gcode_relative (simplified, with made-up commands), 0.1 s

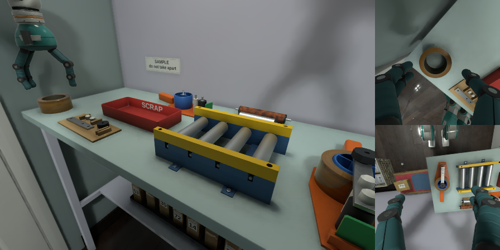R 407 -33 268, 0 0 -100, 0 100 0, 126, tips 0 -75 146, 12 74 147, -12 74 147. L 337 691 83, 1 0 -100, 72 -69 1, 97, tips 0 58 146, 12 -56 147, -12 -56 147. Base. Camera 165 56 190, 72 55 -42, 61 -79 0

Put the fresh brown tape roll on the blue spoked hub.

T2 G91 G1 X0.1 Y-0.1 Z-3.7 A0.0 B0.0 C0.0 S97.2
